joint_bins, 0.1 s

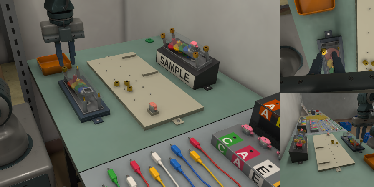R joints 4 -19 18 135 7 64 105, 293 82 910, 0 0 -100, 100 -8 0, 23. Torso joints 333. Camera 112 -695 1275, 41 74 -53, 88 -48 1

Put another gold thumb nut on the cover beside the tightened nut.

124 135 120 123 124 127 95 65 128
